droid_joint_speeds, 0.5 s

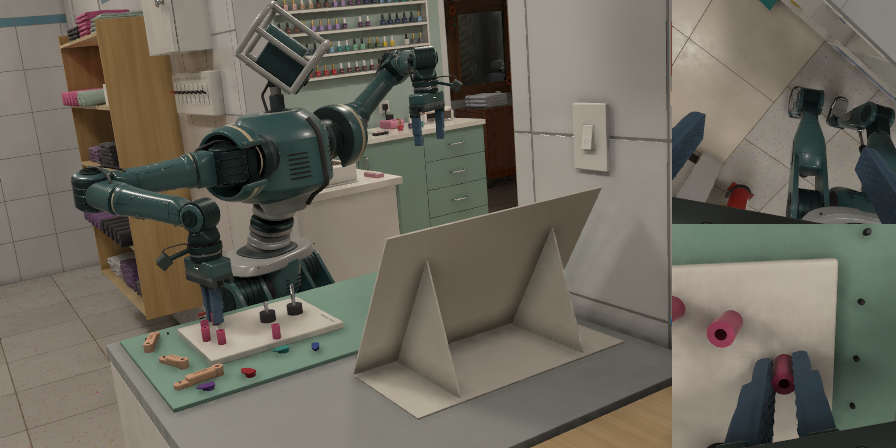R joints 89 117 -100 125 -96 81 -67, 222 -496 40, 0 -1 -100, -97 26 -1, 14. L joints -9 121 37 124 -51 92 -133, 307 281 278, 0 0 -100, 0 -100 0, 110. Torso joints 383. Base. Camera 1291 -1471 529, -59 78 -22, 81 58 -11

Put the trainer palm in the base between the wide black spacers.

[0.00, 0.01, 0.05, 0.01, 0.03, 0.05, 0.00, 0.77, 0.00, 0.00, 0.00, 0.00, 0.00, 0.00, 0.00, 0.00, 0.000, 0.000, 0.000, 0.000]
